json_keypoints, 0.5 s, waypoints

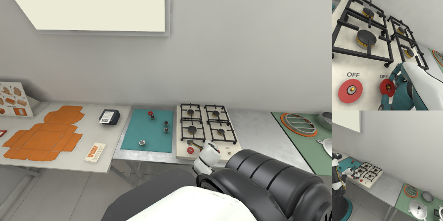R 196 -364 66, 0 3 -100, 50 -87 -3, 21, tips 17 22 107, 17 71 107, 6 45 63, -10 42 56, -22 42 51. Base. Head -26 49. Camera 58 -38 760, 59 -29 -75, -44 -90 0
{"arm": {"points": [196.0, -367.9, 186.2, 185.7, -346.1, 66.8, 206.3, -381.9, 65.7], "thumb": [16.7, 21.7, 106.6], "index": [16.8, 71.0, 107.3], "middle": [6.2, 44.9, 62.8], "ring": [-9.8, 42.0, 56.1], "little": [-21.7, 41.5, 50.9]}, "base": [0.0, 0.0, 0.000], "head": [-0.451, 0.851]}

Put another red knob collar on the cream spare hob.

{"arm": {"points": [196.0, -368.9, 178.7, 189.5, -353.6, 59.2, 202.6, -376.4, 58.4], "thumb": [17.1, 28.5, 104.1], "index": [17.9, 63.3, 104.7], "middle": [6.2, 44.4, 63.5], "ring": [-9.9, 42.2, 56.0], "little": [-21.2, 41.2, 51.2]}}
